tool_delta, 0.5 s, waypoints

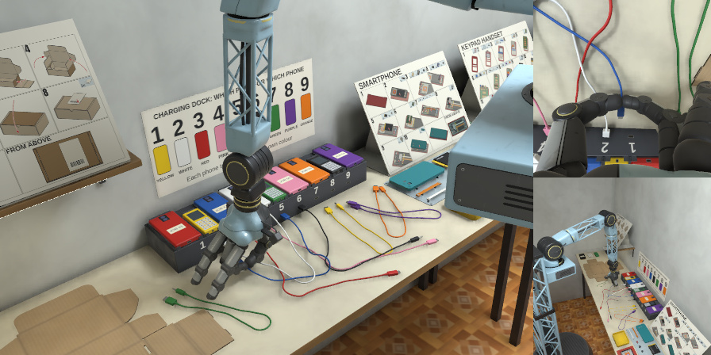R -112 790 1008, -12 99 5, -74 -5 -67, 0, tips 0 -11 159, 30 121 160, 0 8 161, -30 119 162. Base. Camera 822, -4 48 88, 100 8 0

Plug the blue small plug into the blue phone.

R500501493500500500500t500504497i500500500m500494496r500498502 B500500500
